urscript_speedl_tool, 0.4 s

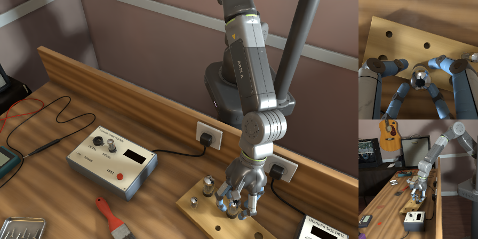R 144 719 353, -15 95 -27, -29 22 93, 53, tips 0 -34 146, 35 0 147, 0 35 147, -34 -1 146. Camera 794, -1 74 68, 100 1 0

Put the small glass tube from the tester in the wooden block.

speedl(in_tool([0.056, -0.027, -0.166, 0.00, 0.02, 0.02]), a=5)
rq_move(164)
set_thumb([0.000, -0.002, 0.000])
set_index([0.000, 0.000, 0.000])
set_middle([0.000, 0.000, 0.000])
set_ring([0.000, 0.000, 0.000])
